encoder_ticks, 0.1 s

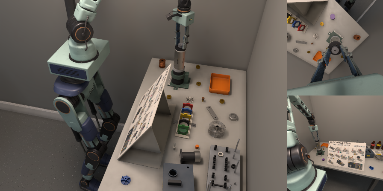R joints -43 28 -19 96 10 57 143, 477 238 265, 1 0 -100, -84 55 -1, 41. Torso joints 427. Base. Camera 697 -1123 1109, -22 71 -66, 95 30 0
1562,2365,1830,3144,2165,2697,3678,41,427,0,0,2048

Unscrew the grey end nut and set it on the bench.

1558,2366,1826,3144,2167,2699,3703,41,427,0,0,2048
